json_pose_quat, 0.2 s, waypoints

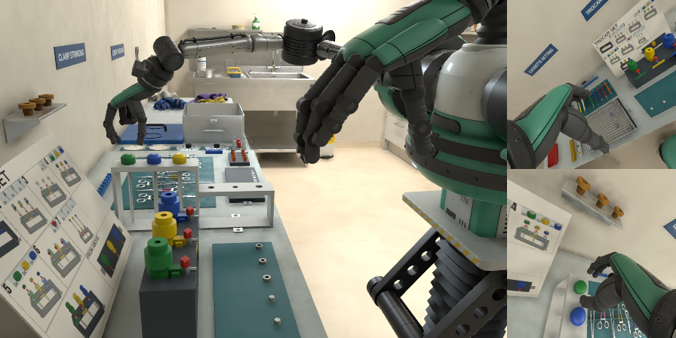R 661 -326 229, 0 1 -100, 94 -34 0, 46, tips 15 16 125, 24 77 125, 6 77 125, -10 40 66, -21 39 60. L 324 275 377, 0 0 -100, -100 0 0, 96, tips 15 12 123, 21 -106 124, 4 -106 125, -13 -107 122, -28 -104 102. Base. Camera 476 653 483, -11 -94 -32, -99 11 2
{"right": {"position": [0.661, -0.326, 0.229], "rotation": [0.002, -0.819, -0.573, -0.004], "gripper": 0.046, "thumb": [0.015, 0.016, 0.125], "index": [0.024, 0.077, 0.125], "middle": [0.006, 0.077, 0.125], "ring": [-0.010, 0.040, 0.066], "little": [-0.021, 0.039, 0.060]}, "left": {"position": [0.324, 0.275, 0.377], "rotation": [0.001, 0.707, -0.707, -0.001], "gripper": 0.096, "thumb": [0.015, 0.012, 0.123], "index": [0.021, -0.106, 0.124], "middle": [0.004, -0.106, 0.125], "ring": [-0.013, -0.107, 0.122], "little": [-0.028, -0.104, 0.102]}, "base": [0.000, 0.000, 0.000]}

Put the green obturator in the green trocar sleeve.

{"right": {"position": [0.661, -0.328, 0.223], "rotation": [-0.001, -0.819, -0.574, -0.004], "little": [-0.021, 0.039, 0.059]}, "left": {"position": [0.324, 0.276, 0.377]}}
